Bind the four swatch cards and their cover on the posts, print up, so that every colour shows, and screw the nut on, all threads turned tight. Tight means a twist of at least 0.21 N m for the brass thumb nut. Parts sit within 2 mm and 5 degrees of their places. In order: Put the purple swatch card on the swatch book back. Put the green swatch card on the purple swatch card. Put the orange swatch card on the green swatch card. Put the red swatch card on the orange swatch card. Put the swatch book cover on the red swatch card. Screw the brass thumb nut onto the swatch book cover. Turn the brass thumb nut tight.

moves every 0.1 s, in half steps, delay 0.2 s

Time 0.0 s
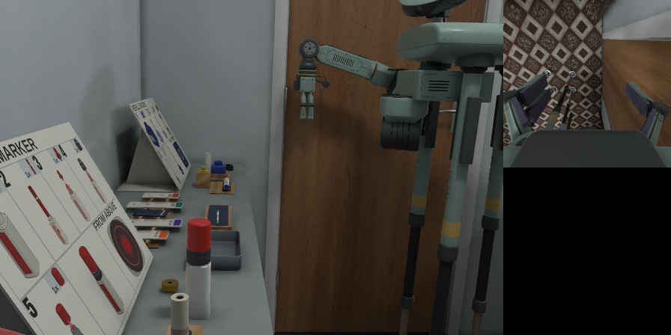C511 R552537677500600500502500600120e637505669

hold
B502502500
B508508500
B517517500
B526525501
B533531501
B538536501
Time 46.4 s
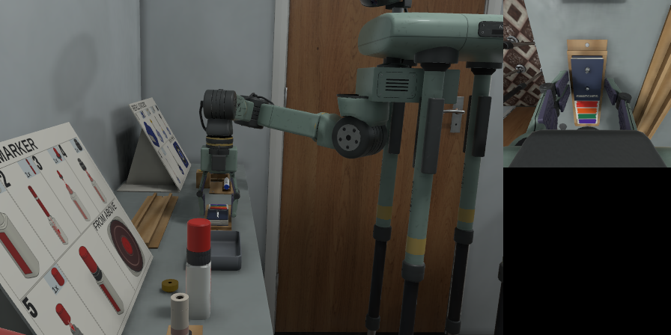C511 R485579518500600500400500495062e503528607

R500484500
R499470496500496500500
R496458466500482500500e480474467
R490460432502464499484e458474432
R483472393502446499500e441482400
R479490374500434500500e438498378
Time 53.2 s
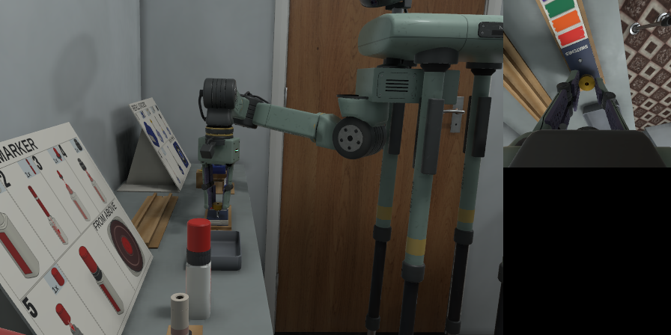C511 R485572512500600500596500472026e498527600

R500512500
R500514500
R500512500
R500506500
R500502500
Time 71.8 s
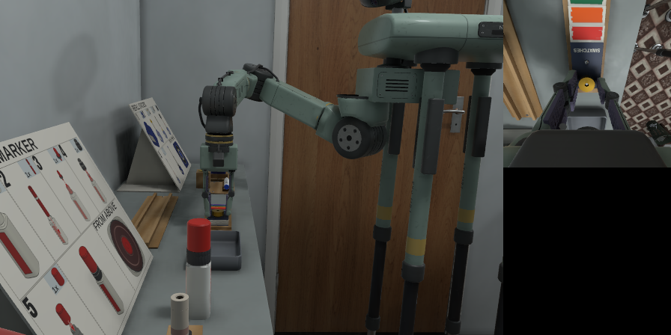C511 R485576512500600500600500505035e505505600

R500500500500448500500e495514503
R499500498500414500500
R499500498500390500500e489534505
R500500500500380500500
R498500501500376500500e491534504
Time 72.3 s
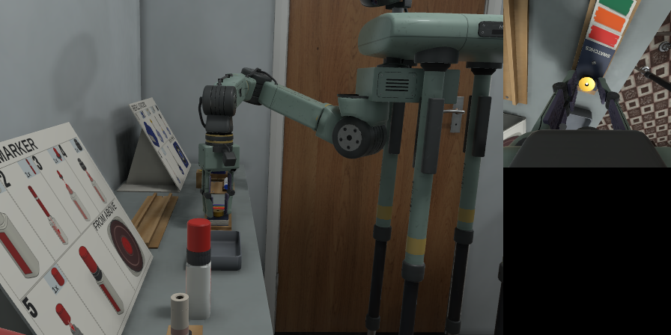C511 R485576512500600500589500546035e504508600

R500500500500376500500
R500500500500372500500
R500502500500374500500e491536501
R500502500500376500500
R500500500500376500500e493526497
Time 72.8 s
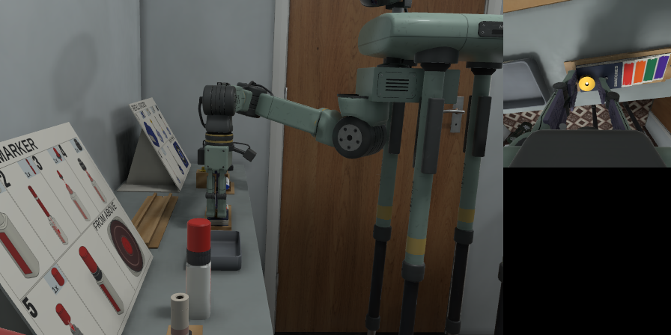C511 R485576512500600500487500599035e500520601

R500500500500374500500
R500500500501374502500e493528497
R500500500500374500500
R500500500500376500500e495522496
R500502500500374500500e497518499
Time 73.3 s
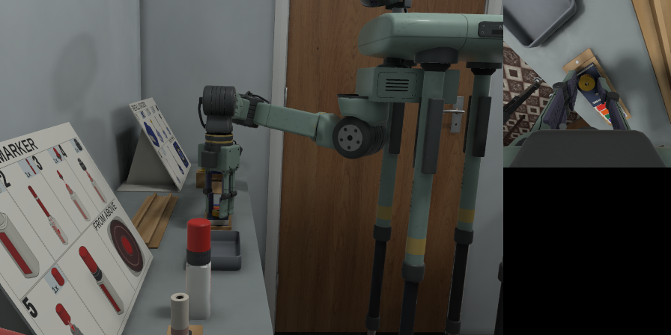C511 R485576512500600500410500543035e499527601

R500500500501376502500e502488503
R500500500500374500500e502486499
R500498500500376500500
R500500500500376500500e497516499
R500502500500376500500e502490503
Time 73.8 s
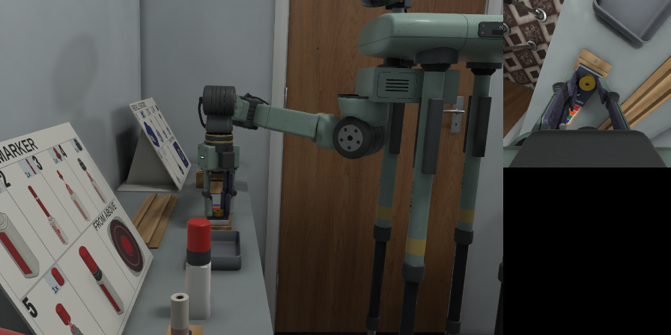C511 R485576512500600500422500437035e499528601

R500500500500376500500e502490503
R500500500500376500500e499504498
R500500500500378500500e499504498
R500500500500378500500e503488505
R500500500500376500500e501496502
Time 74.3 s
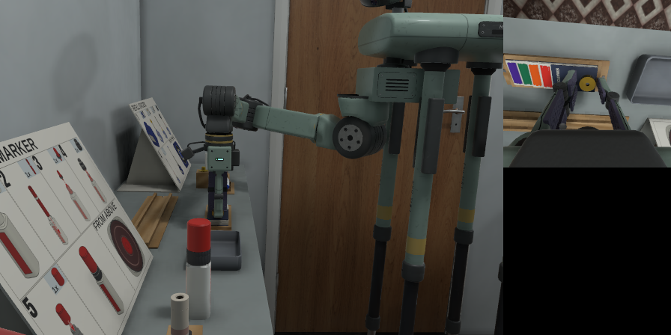C511 R485576512500600500523500403035e498529601

R500500500500382500500
R500500500500396500500e497518499
R500500500500426500479
R500500500500462500500
hold
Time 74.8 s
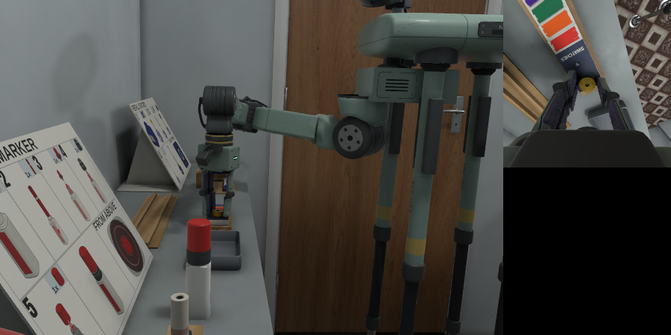C511 R485576512500600500594500466035e498530600

hold
hold
hold
R500500500500520500500
R500500500500552500500
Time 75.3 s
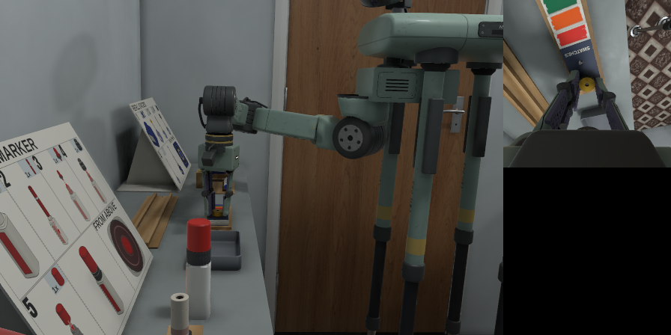C511 R485576512500600500597500475026e498531600

R500500500500586500500e505482507
R500500500500608500500
R500500500500622500500e506472505
R500500500500624500500
R500500500500626500500e507468503
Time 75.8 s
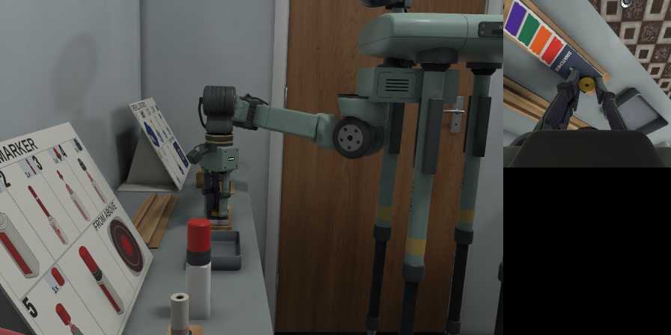C511 R485576512500600500563500422026e499528601

R500500500500622500500
R500500500500626500500e508464502
R500500500500626500500
R500500500500628500500e510462500
R500500500500624500500
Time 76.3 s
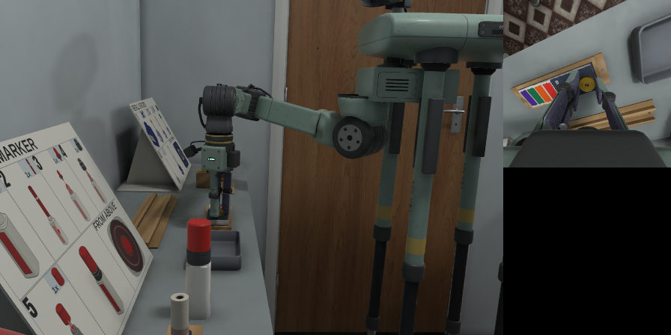C511 R485576512500600500457500410026e500521601

R501500502500626500500e512460499
R501500502500626500500
R500500500500626500500e512458497
R500500500500626500500e506480498
R500500500500624500500e502494499
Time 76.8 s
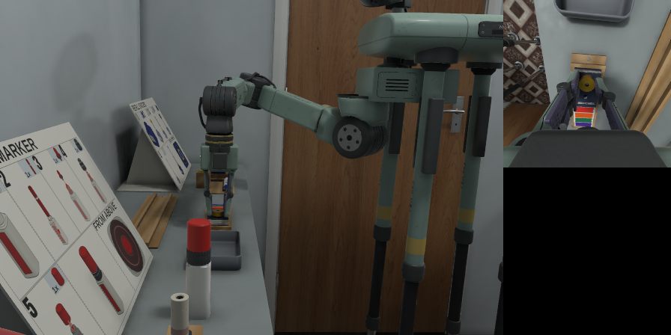C511 R485576512500600500400500499026e503512601

R500500500500624500500e500500500
R500500500500626500500e498506501
R500500500500624500500
R500500500499626498500e500502500
R502500499500624500500
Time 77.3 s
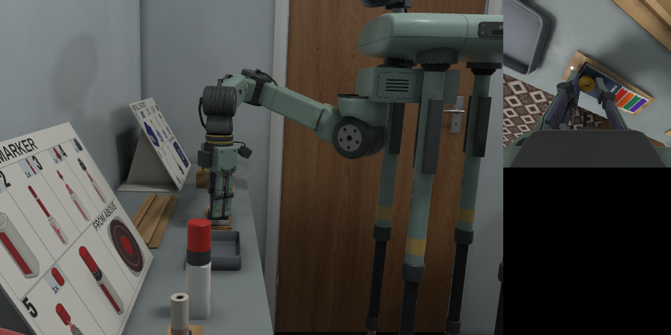C511 R485576512500600500455500589026e503509601

R502500499500624500500e498504501
R500500500500626500500e497510502
R500500500500624500500
R500500500500628500500
R500500500500616500500e501498502
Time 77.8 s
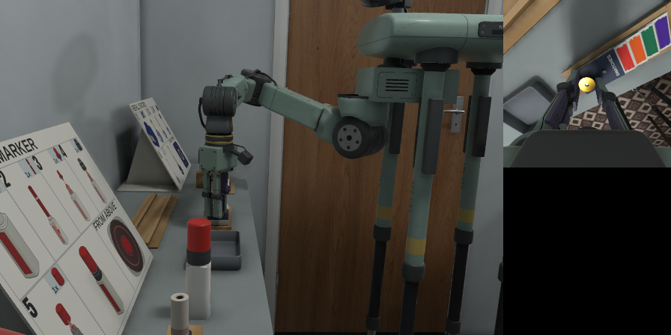C511 R485576512500600500560500580026e503509601

R500500500500602500500
R500500500500574500500
R500500500500536500500
hold
hold
